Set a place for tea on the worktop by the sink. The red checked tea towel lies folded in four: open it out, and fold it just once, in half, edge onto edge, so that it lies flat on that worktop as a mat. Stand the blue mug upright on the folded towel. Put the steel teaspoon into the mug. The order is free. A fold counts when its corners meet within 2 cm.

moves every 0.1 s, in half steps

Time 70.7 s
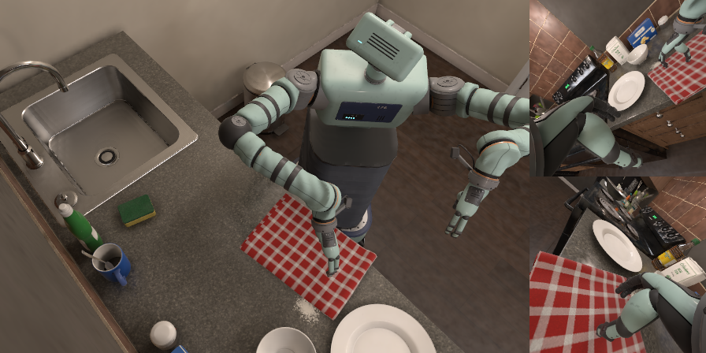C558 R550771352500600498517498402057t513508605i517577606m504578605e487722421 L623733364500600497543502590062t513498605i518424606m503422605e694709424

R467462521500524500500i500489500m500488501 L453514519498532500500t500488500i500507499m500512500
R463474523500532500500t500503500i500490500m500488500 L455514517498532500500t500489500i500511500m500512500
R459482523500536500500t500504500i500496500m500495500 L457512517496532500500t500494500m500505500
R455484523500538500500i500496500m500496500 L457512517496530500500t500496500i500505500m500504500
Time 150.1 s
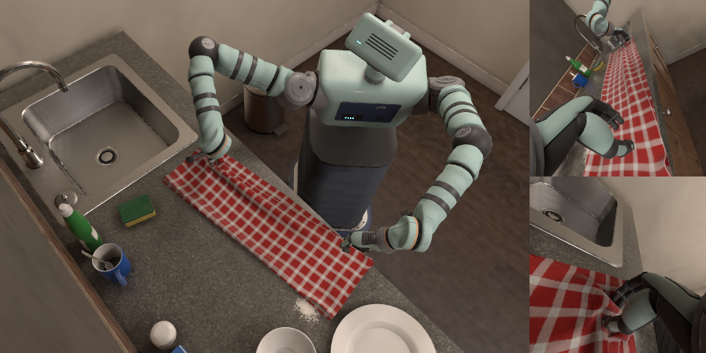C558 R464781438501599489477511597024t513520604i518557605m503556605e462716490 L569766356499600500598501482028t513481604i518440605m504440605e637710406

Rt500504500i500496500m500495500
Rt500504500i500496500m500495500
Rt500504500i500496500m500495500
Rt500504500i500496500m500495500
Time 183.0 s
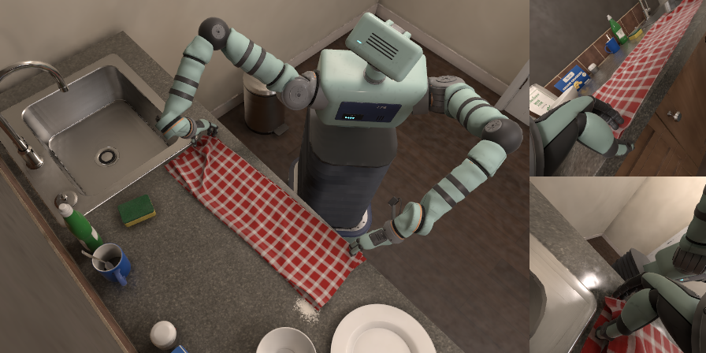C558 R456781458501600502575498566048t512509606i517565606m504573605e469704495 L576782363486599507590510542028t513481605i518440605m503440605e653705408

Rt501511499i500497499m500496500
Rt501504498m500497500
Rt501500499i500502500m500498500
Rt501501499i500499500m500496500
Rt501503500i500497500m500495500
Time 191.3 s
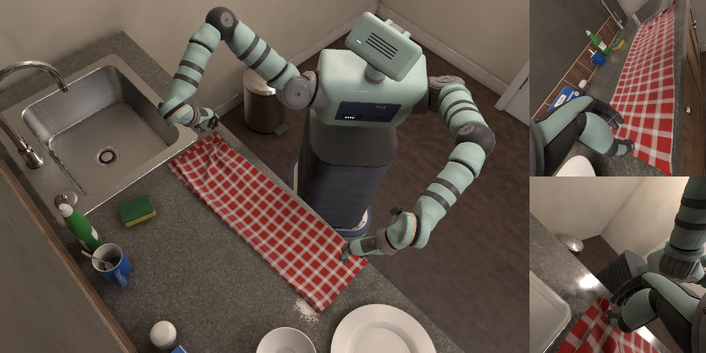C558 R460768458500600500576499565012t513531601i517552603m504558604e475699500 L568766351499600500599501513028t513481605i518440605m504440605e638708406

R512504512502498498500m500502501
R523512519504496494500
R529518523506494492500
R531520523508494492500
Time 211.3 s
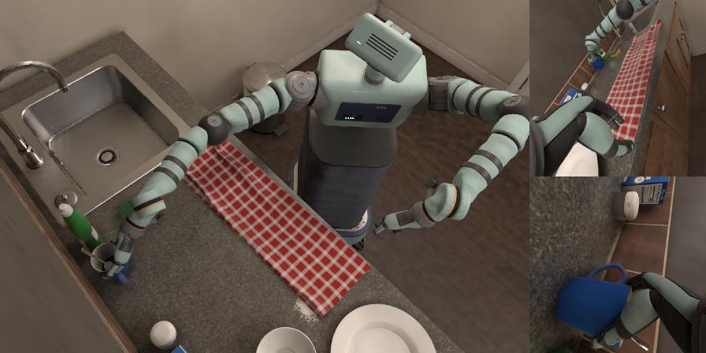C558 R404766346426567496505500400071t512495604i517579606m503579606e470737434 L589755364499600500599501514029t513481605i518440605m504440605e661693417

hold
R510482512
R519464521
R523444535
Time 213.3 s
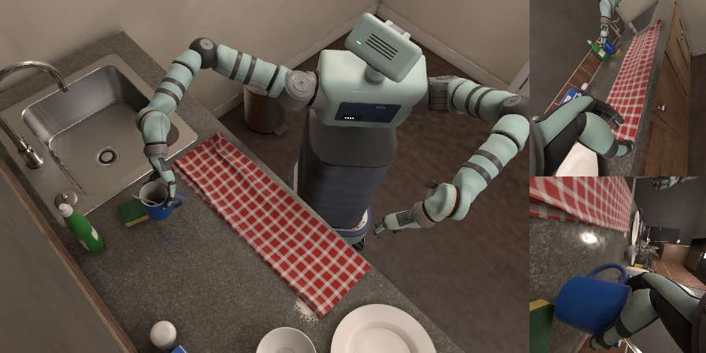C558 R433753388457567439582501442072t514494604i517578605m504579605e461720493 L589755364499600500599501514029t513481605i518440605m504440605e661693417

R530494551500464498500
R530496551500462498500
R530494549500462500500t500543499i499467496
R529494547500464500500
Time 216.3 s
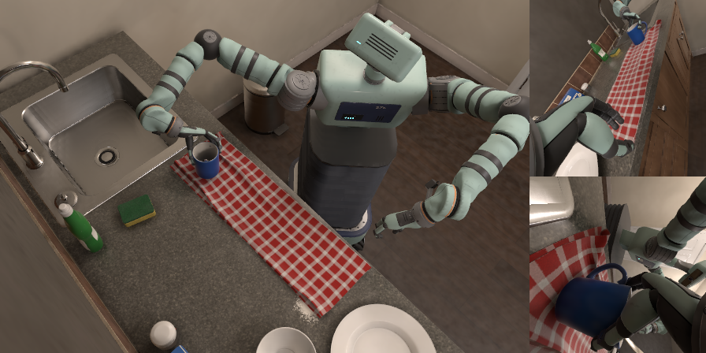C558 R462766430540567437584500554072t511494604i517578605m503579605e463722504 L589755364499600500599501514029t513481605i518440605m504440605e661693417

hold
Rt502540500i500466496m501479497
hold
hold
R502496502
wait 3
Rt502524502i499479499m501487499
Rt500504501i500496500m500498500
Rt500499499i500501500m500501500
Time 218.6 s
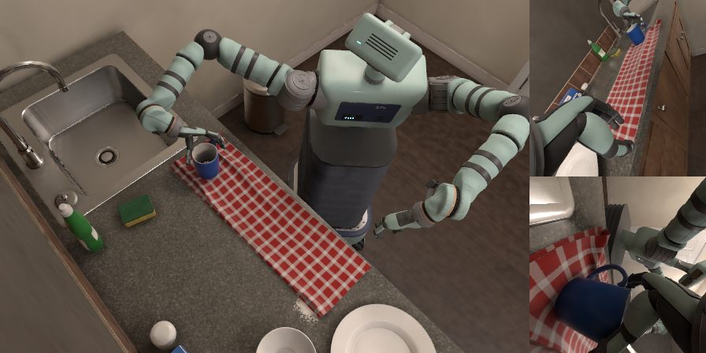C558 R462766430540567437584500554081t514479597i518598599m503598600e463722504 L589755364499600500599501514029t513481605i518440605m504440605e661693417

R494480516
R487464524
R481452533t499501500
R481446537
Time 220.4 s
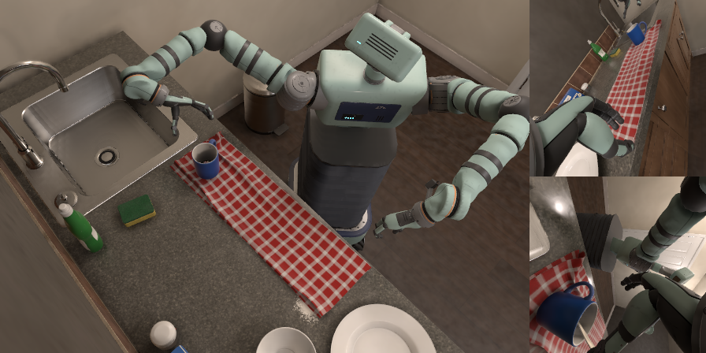C558 R453747444540567437584500554081t513481598i518598599m503598600e467717509 L589755364499600500599501514029t513481605i518440605m504440605e661694417

hold
hold
hold
hold
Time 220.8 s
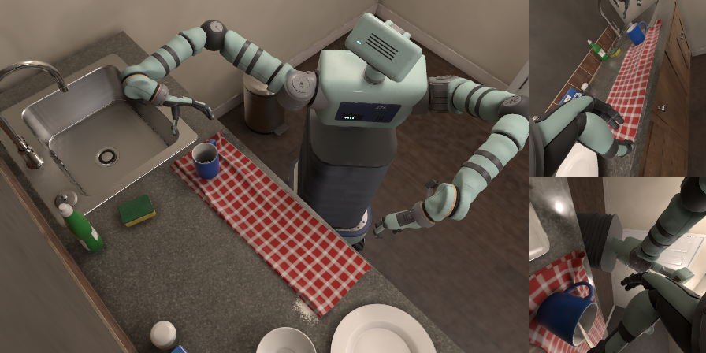C558 R453747444540567437584500554081t513481598i518598599m503598600e467717509 L589755364499600500599501514029t513481605i518440605m504440605e661694417

hold
hold
hold
hold
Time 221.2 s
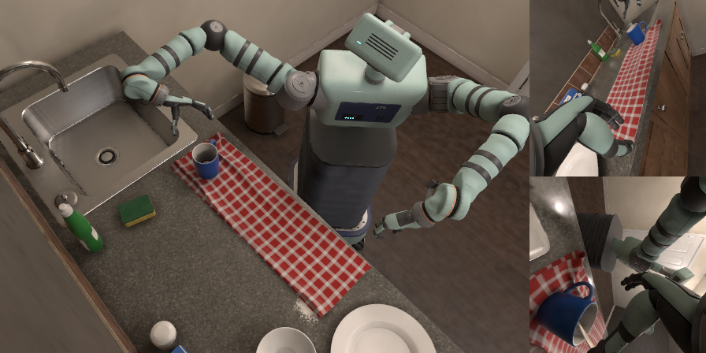C558 R453747444540567437584500554081t513481598i518598599m503598600e467717509 L589755364499600500599501514029t513481605i518440605m504440605e661694417

done
